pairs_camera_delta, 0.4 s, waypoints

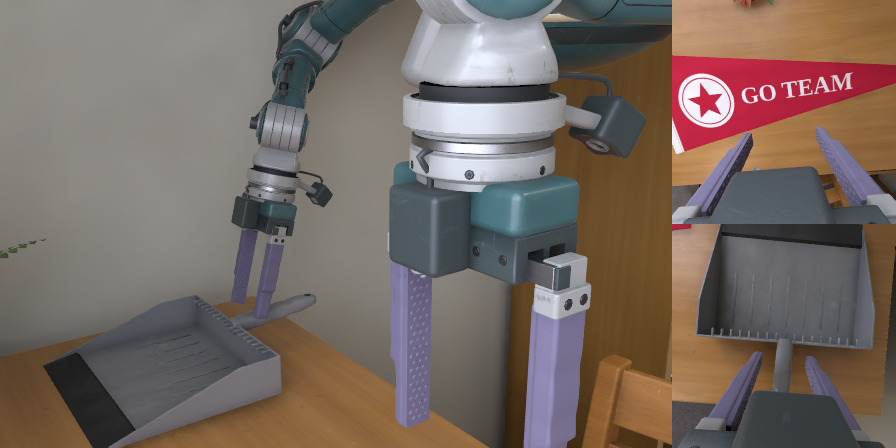R -112 101 926, -20 97 12, -55 -21 81, 55. L 68 108 357, 2 96 27, -55 -21 80, 80. Camera 1174, -2 -96 -27

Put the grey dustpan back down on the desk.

R: position x=+13 y=-66 z=-8 rotation rx=+5.1 ry=+1.9 rz=-7.3 | L: position x=+0 y=+0 z=+0
